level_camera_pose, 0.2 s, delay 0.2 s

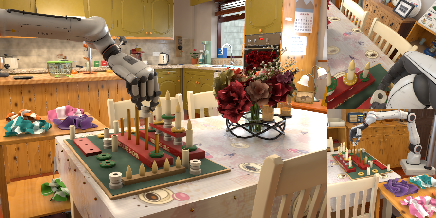R -61 174 1031, 14 96 23, 85 0 -53, 14, tips 21 41 176, 22 90 178, 10 64 89, -14 61 79, -31 59 72. Camera 1136, 0 18 98, 100 1 0
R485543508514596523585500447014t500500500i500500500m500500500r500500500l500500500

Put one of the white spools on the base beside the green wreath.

R485552508514596523585500447000t501513497i502487496l501499500
